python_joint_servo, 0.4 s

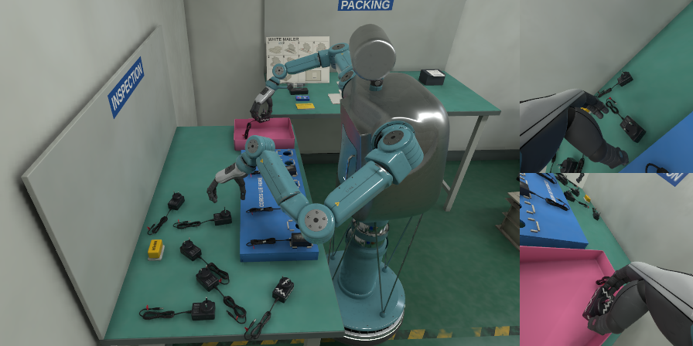R joints 58 100 -65 97 123 -44 -49, 418 -513 101, 0 1 -100, 86 51 0, 54, tips 15 11 125, 21 80 125, 4 81 125. L joints 65 29 -52 108 33 -95 54, 558 133 121, -1 -1 -100, -100 1 1, 75, tips 15 -2 124, 21 -92 125, 4 -92 125. Torso joints 254. Base. Camera 489 1033 838, -3 -82 -57, -100 4 0
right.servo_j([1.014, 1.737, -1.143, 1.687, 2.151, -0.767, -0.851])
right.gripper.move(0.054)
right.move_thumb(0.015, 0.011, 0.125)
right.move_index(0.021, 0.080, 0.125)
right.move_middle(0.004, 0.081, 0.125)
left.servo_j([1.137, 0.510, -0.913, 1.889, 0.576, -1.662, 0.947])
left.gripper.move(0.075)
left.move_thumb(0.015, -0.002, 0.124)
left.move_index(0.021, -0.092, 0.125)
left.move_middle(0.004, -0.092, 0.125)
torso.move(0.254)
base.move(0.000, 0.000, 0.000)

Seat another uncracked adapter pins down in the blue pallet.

right.servo_j([1.026, 1.717, -1.341, 1.645, 2.267, -0.632, -1.044])
right.gripper.move(0.039)
right.move_thumb(0.017, 0.042, 0.118)
right.move_index(0.020, 0.060, 0.121)
right.move_middle(0.004, 0.069, 0.123)
left.servo_j([1.126, 0.388, -0.980, 1.706, 0.422, -1.656, 1.087])
torso.move(0.253)
